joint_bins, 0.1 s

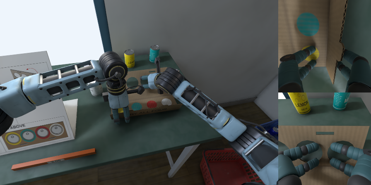R joints 31 34 -37 113 15 -78 134, 588 -179 25, 75 0 -66, -1 -100 -1, 20, tips 19 -18 109, 19 19 109, -19 19 108, -19 -19 108. L joints 84 15 -87 90 -93 92 -104, 434 -10 18, -5 -1 -100, -100 -1 5, 43, tips 18 32 131, 19 -28 130, -19 -28 130, -19 31 131. Torso joints 623. Base. Head -12 48. Camera 127 -17 472, 66 -14 -74, -21 -98 0

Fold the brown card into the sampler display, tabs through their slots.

127 129 129 132 126 128 129 13 128 128 128 128 128 128 128 128 128 128 128 128 128 128 128 128 128 128 128 124 128 128 128 128 128 128 128 127 128 128 128 128 128 128 128 128 128 128
